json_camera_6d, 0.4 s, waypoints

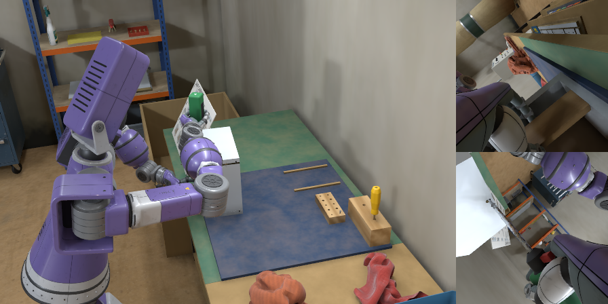R -80 -131 1827, 57 -53 63, -76 -5 65, 0, tips 15 41 121, 20 60 123, 4 48 122, -13 55 122. L -99 119 1924, 99 -13 9, -15 -56 82, 33, tips 14 -21 124, 19 -69 125, 2 -68 124, -13 -67 121. Base. Camera 1999, -6 -87 -49
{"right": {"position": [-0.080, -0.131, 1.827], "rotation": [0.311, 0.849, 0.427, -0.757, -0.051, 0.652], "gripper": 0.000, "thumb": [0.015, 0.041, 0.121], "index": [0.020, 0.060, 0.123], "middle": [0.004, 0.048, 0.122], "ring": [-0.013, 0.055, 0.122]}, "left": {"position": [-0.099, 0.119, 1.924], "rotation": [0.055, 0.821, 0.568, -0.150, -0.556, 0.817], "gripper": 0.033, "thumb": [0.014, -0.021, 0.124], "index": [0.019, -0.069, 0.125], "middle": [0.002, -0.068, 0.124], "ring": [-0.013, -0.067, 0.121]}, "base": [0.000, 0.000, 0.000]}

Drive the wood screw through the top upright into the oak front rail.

{"right": {"position": [-0.080, -0.125, 1.832], "rotation": [0.242, 0.869, 0.431, -0.772, -0.096, 0.628], "gripper": 0.000, "thumb": [0.021, 0.064, 0.111], "index": [0.019, 0.050, 0.120], "middle": [0.004, 0.045, 0.121], "ring": [-0.013, 0.055, 0.122]}, "left": {"position": [-0.098, 0.119, 1.925], "rotation": [0.054, 0.822, 0.567, -0.152, -0.554, 0.818], "gripper": 0.018, "thumb": [0.019, -0.072, 0.100], "index": [0.020, -0.036, 0.111], "middle": [0.004, -0.055, 0.119], "ring": [-0.012, -0.060, 0.119]}, "base": [0.000, 0.000, 0.000]}
